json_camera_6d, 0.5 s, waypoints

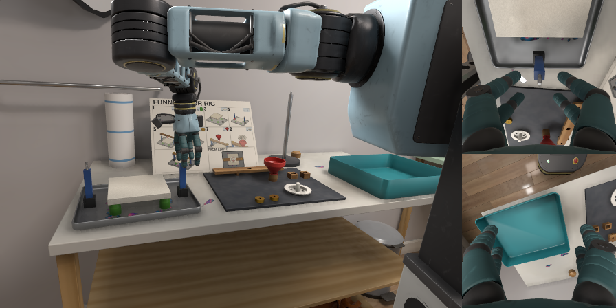R 569 -142 839, -6 96 26, -100 -5 -4, 112, tips 19 -66 131, 19 66 131, -19 66 131, -19 -66 131. L -125 15 763, 1 96 29, -38 -26 88, 50, tips 18 33 131, 19 -33 131, -19 -31 130, -19 31 130. Base. Camera 338, 6 -96 -26
{"right": {"position": [0.569, -0.142, 0.839], "rotation": [0.028, 0.259, -0.965, -0.998, -0.046, -0.041], "gripper": 0.112, "thumb": [0.019, -0.066, 0.131], "index": [0.019, 0.066, 0.131], "middle": [-0.019, 0.066, 0.131], "ring": [-0.019, -0.066, 0.131]}, "left": {"position": [-0.125, 0.015, 0.763], "rotation": [-0.923, 0.118, -0.366, -0.385, -0.264, 0.884], "gripper": 0.050, "thumb": [0.018, 0.033, 0.131], "index": [0.019, -0.033, 0.131], "middle": [-0.019, -0.031, 0.130], "ring": [-0.019, 0.031, 0.130]}, "base": [0.000, 0.000, 0.000]}

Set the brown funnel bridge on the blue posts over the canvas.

{"right": {"position": [0.569, -0.142, 0.839], "rotation": [0.028, 0.259, -0.965, -0.998, -0.047, -0.041], "gripper": 0.112, "thumb": [0.019, -0.066, 0.131], "index": [0.019, 0.066, 0.131], "middle": [-0.019, 0.066, 0.131], "ring": [-0.019, -0.066, 0.131]}, "left": {"position": [-0.081, -0.032, 0.800], "rotation": [-0.930, 0.094, -0.354, -0.366, -0.257, 0.894], "gripper": 0.051, "thumb": [0.018, 0.034, 0.130], "index": [0.019, -0.034, 0.131], "middle": [-0.019, -0.033, 0.130], "ring": [-0.019, 0.033, 0.130]}, "base": [0.000, 0.000, 0.000]}
